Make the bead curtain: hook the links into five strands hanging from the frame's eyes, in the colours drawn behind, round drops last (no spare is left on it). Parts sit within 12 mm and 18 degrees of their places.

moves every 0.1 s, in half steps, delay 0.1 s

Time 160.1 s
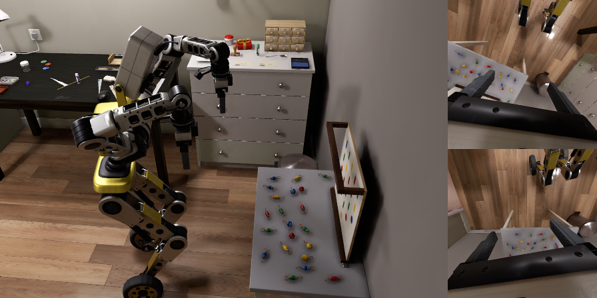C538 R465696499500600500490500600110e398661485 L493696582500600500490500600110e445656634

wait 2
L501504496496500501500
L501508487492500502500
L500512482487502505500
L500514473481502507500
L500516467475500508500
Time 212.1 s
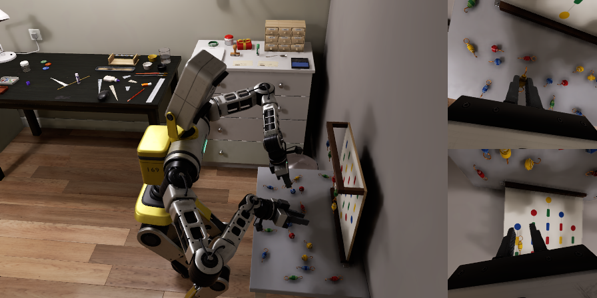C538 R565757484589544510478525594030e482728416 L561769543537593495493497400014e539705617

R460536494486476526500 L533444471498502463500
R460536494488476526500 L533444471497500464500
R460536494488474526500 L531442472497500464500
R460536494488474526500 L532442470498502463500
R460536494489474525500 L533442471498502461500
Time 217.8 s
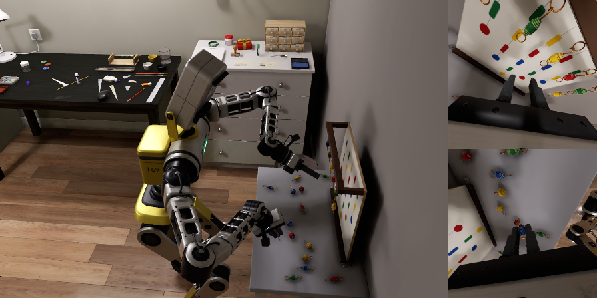C538 R544776486545586526414549484014e478720413 L582743525584547472504444417030e541706611

R531472514480480476500 L493532510473494523500e494526529
R531470514478480477500 L493534510474494525500e492522530
R531472514476482478500 L493532510475492527500
R532472516476482478500 L493532510475492527500
R532470516475482479500 L495530509475490527500
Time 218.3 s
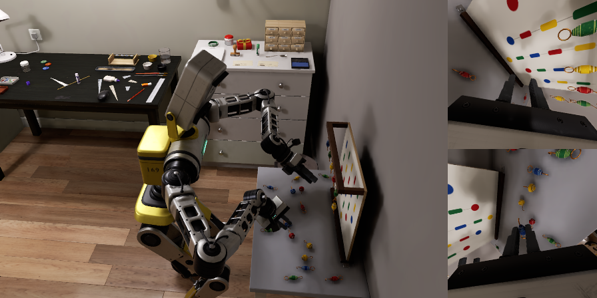C538 R553768490558579518432560458014e486719416 L581751528573558464525428435030e539713619

R531470514475482479500 L495532509478490528500
R531470514474482481500 L493532508478490528500
R531470514474482481500 L493530510478490528500
R533470513471484480500 L496532511480488529500
R533472513471484480500e535480523 L495532509480488529500
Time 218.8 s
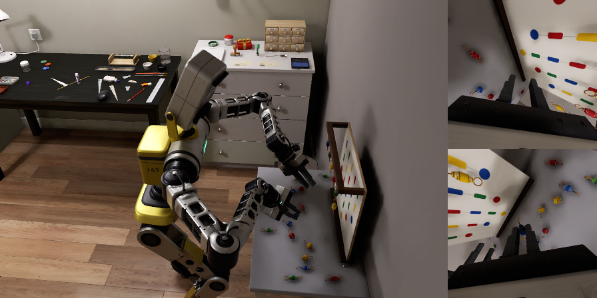C538 R561760494570571511453557433014e496716421 L579760530560567457550426455030e536720625

R533470513472486482500e533478524 L493532508481488531500
R533470513470486483500 L493530510483488530500
R533472513470486483500 L496530511483486530500
R533470513468488484500 L496530511484486532500
R534468515468488484500 L495530509486486531500
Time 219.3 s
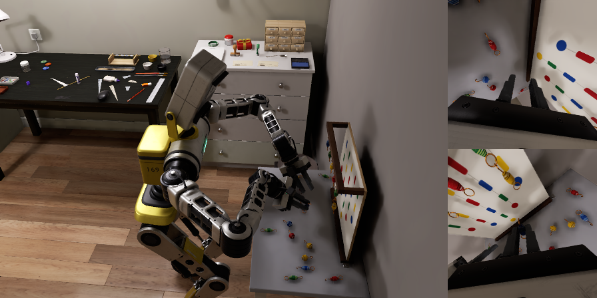C538 R570752498580560502472541413014e505712427 L578768533546575451574438474030e534725629

R535470514468488484500 L495532509487486530500
R535470513467490487500 L495530509488484532500
R535470513467490487500 L496530511488484532500
R533470513469492486500 L496530511488484532500
R532474512471494489500 L498530510491484533500
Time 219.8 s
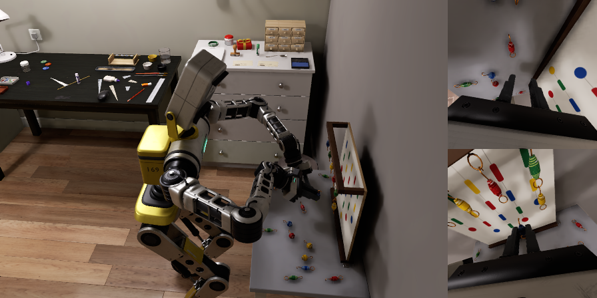C538 R580744502588547494485515402014e513706435 L576777535530580448592461493030e532730630

R524480509477496493500 L500530509493484532500
R516488506484496494500 L498530510493484532500
R511492504 L497528508495484531500
R505496502497498499500 L499524507495486527500
L501518506497490521500e502504495
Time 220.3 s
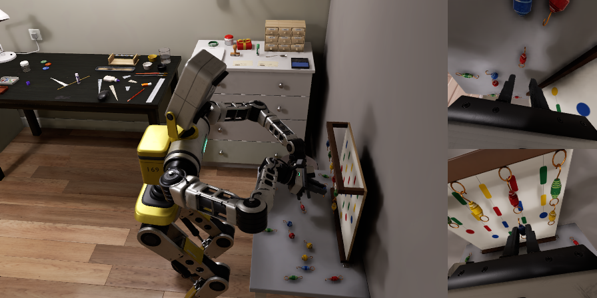C538 R585740504591541490489501401014e516703441 L576785538513583445599490509030e531734629

L501512506498492514500e503500497
L501506502499496507500
hold
L500500500501500502500
hold
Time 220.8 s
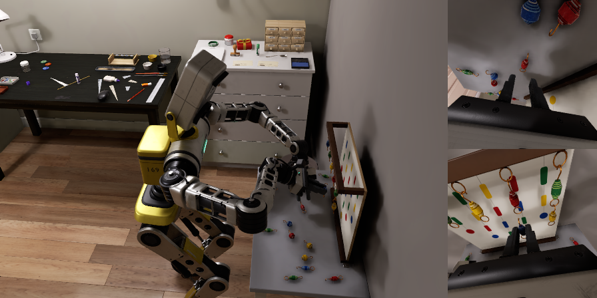C538 R585739504591541490489500401014e516703441 L576787538508583445599500514030e531735629

R500500500 L500500500
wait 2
R506500499 L500506500
R513500499 L500514500
R519500498 L500524500
R523500498499500498500 L500530500
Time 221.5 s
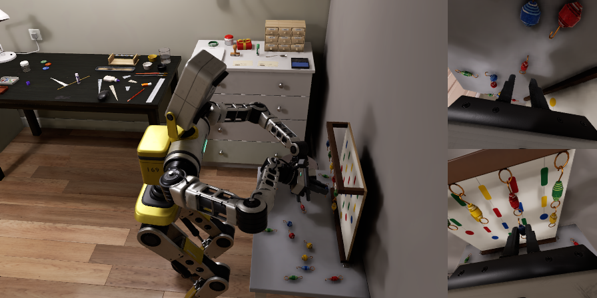C538 R587739503591541490489500401014e516703441 L576789539508583445599500514030e531735628

R523502498 L500534500
R519504498 L501532502
R511506499 L498524501
R502508499 L498516501
R498508501 L500510500
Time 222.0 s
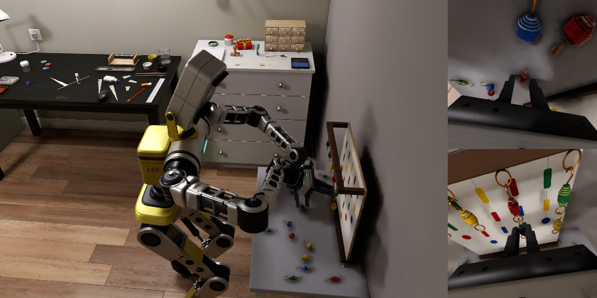C538 R592740503591540490489500401014e517704442 L576797539508583445599500514030e531739627

hold
R500502500
R500502500500500500516 L500500500500500500481
hold
R500500500
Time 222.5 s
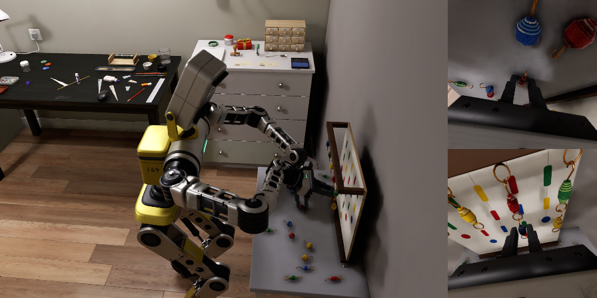C538 R591741503591540490489500401030e517705442 L576798539508583445599500514014e530740627

L500500500500500500495
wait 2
R489500501499500503500 L500488500500502496500
R476504500501500506500 L501474502501504493500
R462514494501500513500e490492487 L503458501503508488500
R454528482503500521500e481490478 L501448497506514480500
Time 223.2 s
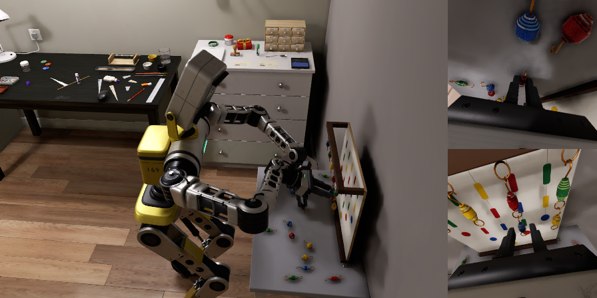C538 R589742503590542490489500401030e517704441 L576795539509583445599497512014e530739628

R457544465502500528500 L499454494508518474500
R463558453503500534500 L499466489509520472500
R468566446503500536500 L501472488511520471500e506476499
R470566445503500536500 L499474489513520470500e509472496
R472566445503500536500 L501472488513520470500e507478497
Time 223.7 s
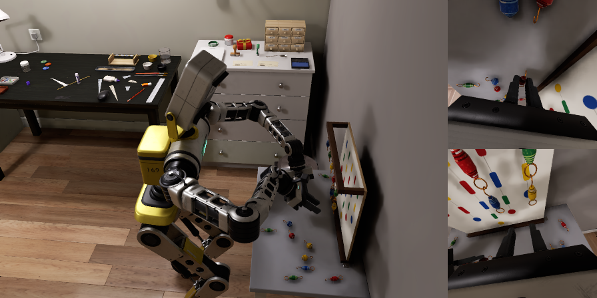C538 R578754493576564492490499401030e509704432 L576784537520584449596474495014e532732629

R475566446503500536500 L501472488513520472500
R477562447505500535500 L502472490514520474500
R477562447505500535500 L504472489515520471500
R478562444503500536500 L504472489516520473500
R481560445503498536500 L504470489516520473500
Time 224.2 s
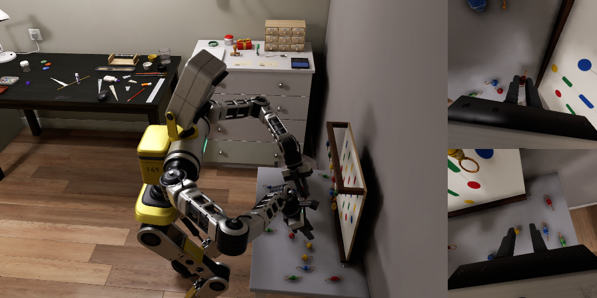C538 R571772478551586495490500401030e502708425 L577776534534582455583451473014e534727627

R485556449504498531500 L504472489519518474500
R489550457502500528500 L506472489519518474500
R494536468501500522500 L506470489520518476500
R496522478502500514500 L505472491520518476500
R499512487502500508500 L506472489521518475500
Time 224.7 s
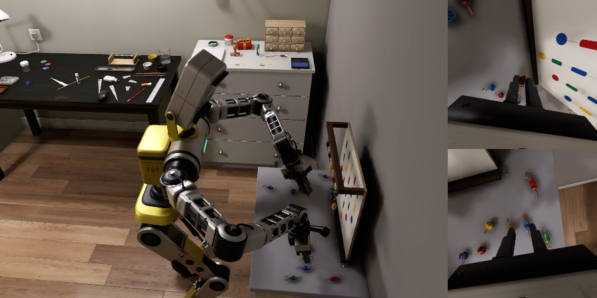C538 R568786466525597498491500400030e500712424 L578769531547580461562439450014e537721623

R499506494 L507470490522518476500
R499502498498500501500 L506470489522518476500
L506470489524518476500
L506470489525518477500
L507470490526516479500
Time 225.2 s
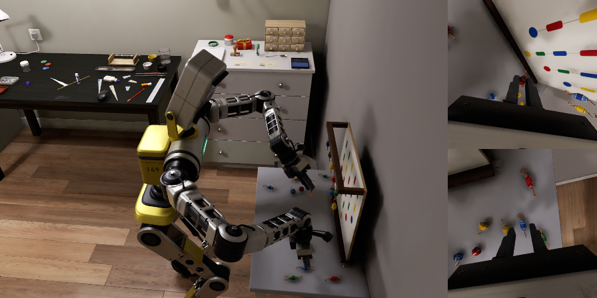C538 R567788464521598498491500400030e501712424 L579761528559575469537441428014e540714617

R500500500 L508472490526516479500
L508472490527516478500
L508470490527514478500e504464470
L508470490528514480500e502460471
L508470490529514482500
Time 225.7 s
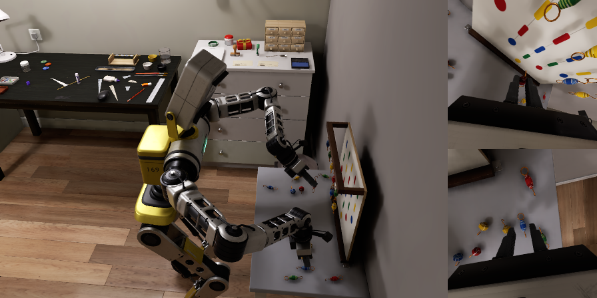C538 R567788464521598498491500400030e501712424 L582753525569569477514456411014e541706609

L508470490529514482500
L510470489529514482500
L511470490529512482500
L511470490528510485500
L509474491526510486500
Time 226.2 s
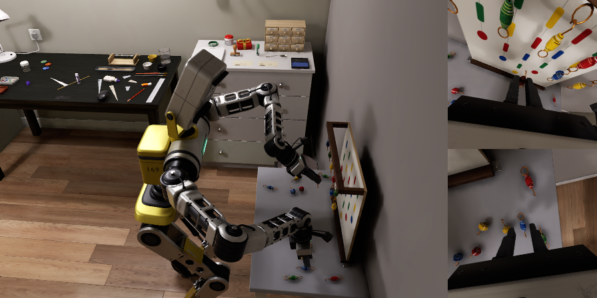C538 R567788464521598498491500400030e501712424 L584744522578561486497482402014e541697601

L508480494519508489500
L506486495515506493500
hold
L501498497504502498500
hold
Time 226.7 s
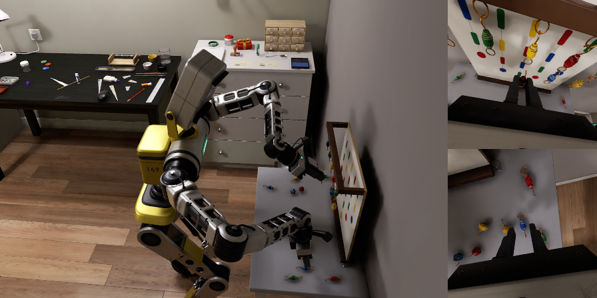C538 R567788464521598498491500400030e501712424 L586740521582556491489499401014e540692596

hold
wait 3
R500506500 L506500499
R500514500 L513500499
R500524500500498500500 L519500498
R502530499 L523500498
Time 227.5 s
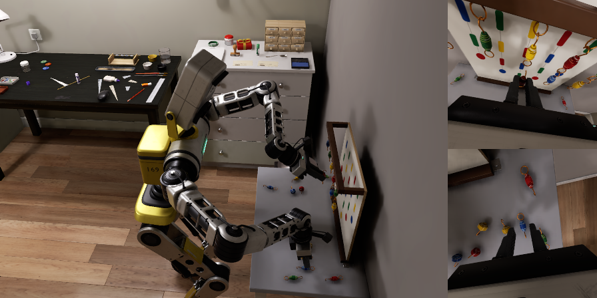C538 R567789464521598498491500400030e501713424 L587739520582556491489500401014e540692596

R502532499 L523502498
R500532500501498502500 L521504497
R501524502 L513508499
R501516502 L504510500
R500508500 L500508500
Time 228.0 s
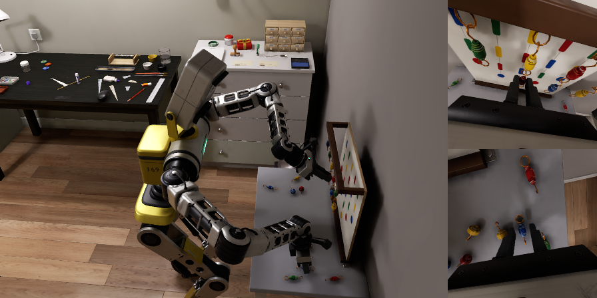C538 R568797464520598499492500400030e502716425 L593740520582556491489500401014e540694595

hold
R500502500 L500502500
R500502500500500500481 L500500500500498500516
hold
hold
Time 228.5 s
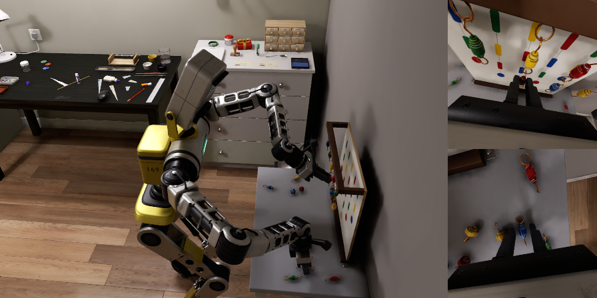C538 R568798464520598499492500400018e503717425 L593742520582556491489500401019e541695595

R500500500500500500495
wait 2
R500488500501504497500 L487502501
R500472500502508495500 L477504506497498503500
R502458504504516494500e491476491 L465510520496494511500
R503454507505524491500 L460522536494490516500
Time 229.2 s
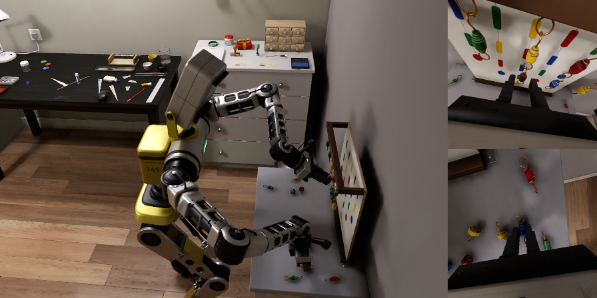C538 R568796464522597499489501401014e501716424 L590742520582557491490499400030e540694595

R503464516506530489500 L465540554490486522500
R503480521508532488500 L475554569490482527500e498516558
R505486524509534487500 L481558577491480528500
R505488524511534486500 L482558579491478528500
R504488522511532486500 L483558578491478528500
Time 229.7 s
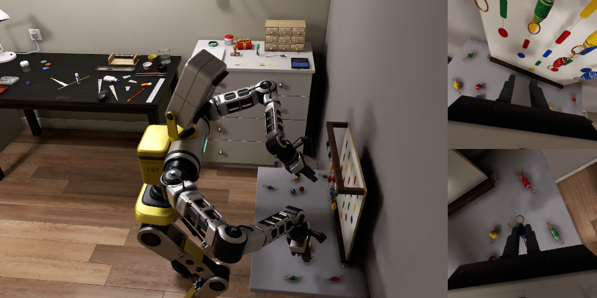C538 R568787468532595497463510407014e500713424 L582753536569572497505490401030e540698608

R504488522511532486500 L485556577493478528500
R505488524513534485500 L489554576492476526500
R506488523513534485500 L489556576494476525500
R506486523514532487500 L489556576497476526500
R506486523516532486500 L491554577497476526500
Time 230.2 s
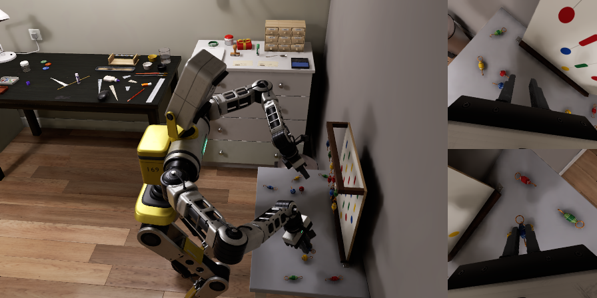C538 R570784475543590496439526425014e501715424 L578768557549587503529487405030e536706624

R506488522516532486500 L493554576497474526500e481520540
R506488523517530485500 L495554575498474525500e481516535
R506488523517530485500 L496548568499478522500e487518524
R506486523517530485500 L499542560500480520500e489516518
R508484523519530484500 L501530544502484514500
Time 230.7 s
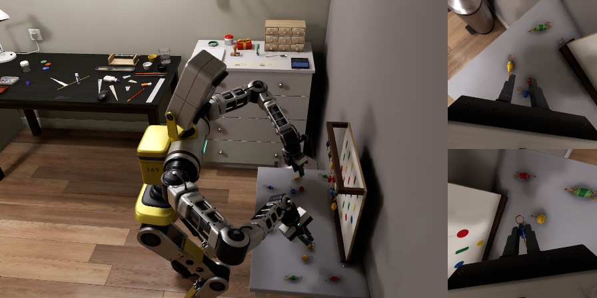C538 R571780481554584495425545451014e502717425 L576783577526596510552495415030e531712634

R506488522519530484500 L501522530502490508500
R506486523519530484500 L500510515500494504500
R508486523520528486500e511508510 L502506508
R508486523522526485500e512506512
R506486523523526483500e510514511 L500500500
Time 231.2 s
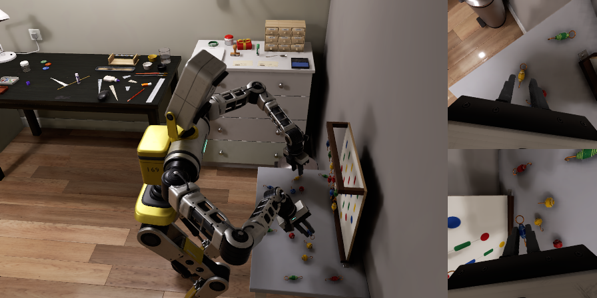C538 R573776487564577494423562482014e505721428 L577788585517598512560499420030e530714636

R508488523524528485500
R508486523524526485500
R508488523524524485500
R508486523524524485500
R508486523526524484500
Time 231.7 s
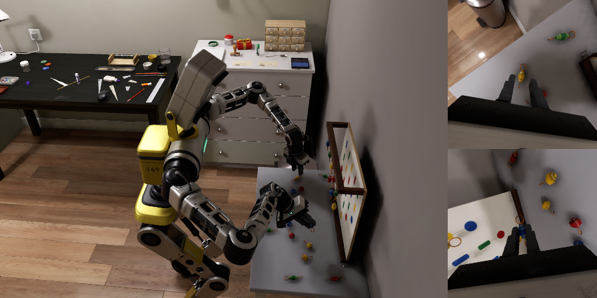C538 R576773493573568493433573515014e508725431 L577788585517598512560499420030e530713636

R508484523526524484500
R506484523526522484500 L500500500
R506486523526520484500
R508486523528520485500
R510486522528520485500
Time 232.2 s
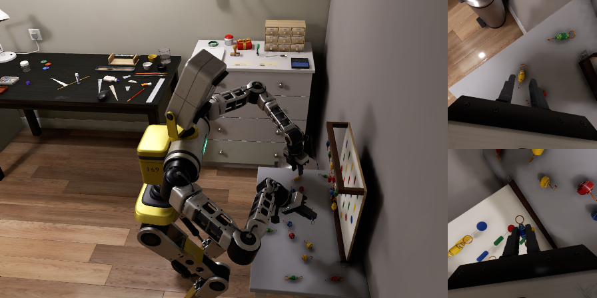C538 R578769500581559492451574546014e511732436 L577788585517598512560499420030e530714636

R508486523527520483500
R508486523527518483500e510518522
R509486524530518484500
R508486523530518484500
R510486522530516484500
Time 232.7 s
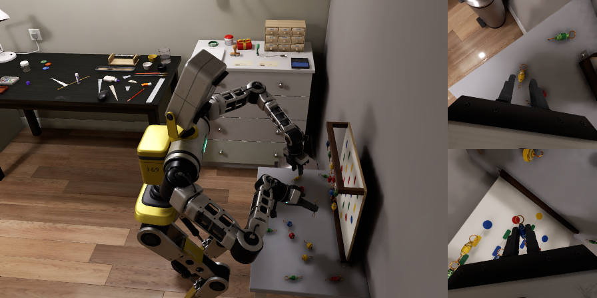C538 R580765506587548491472564572014e513738441 L577788585517598512560499420030e530714636

R510484522530514484500
R510486522530514484500
R509486524532514483500
R511486524532514483500
R510484522532512483500e505518524
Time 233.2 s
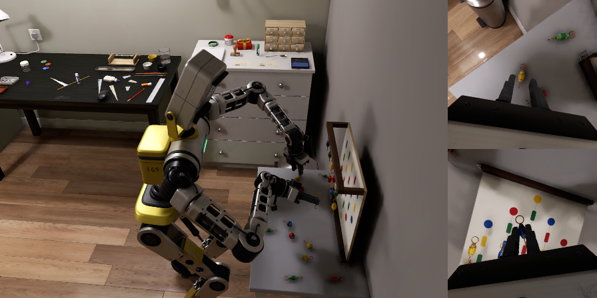C538 R583761512592537491492542590014e514745448 L577788585517598512560499420030e530714636

R510486522532510483500e504516522
R510486522532510483500
R510486522530510484500
R509486520526508486500
R507490515522506490500
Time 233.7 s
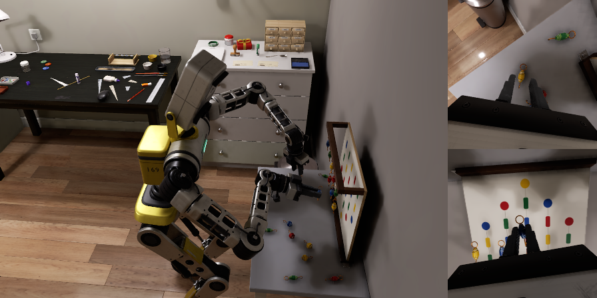C538 R586757518596525490507513599014e514751454 L577788585517598512560499420030e530714636

R507494510515504493500
R503496505509502496500
R502498504
hold
hold
